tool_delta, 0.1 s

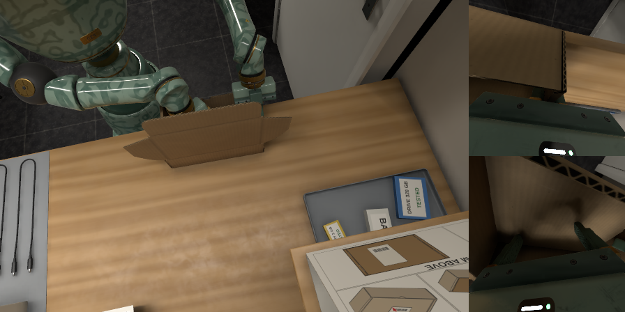R -141 760 318, 22 94 -26, 75 0 66, 103. L 21 749 369, 9 86 -50, 99 -1 15, 10. Base. Camera 1578, -6 94 33, 100 6 0

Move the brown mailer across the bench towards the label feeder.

R504499506501501499501 L505501507501500499499 B500500500
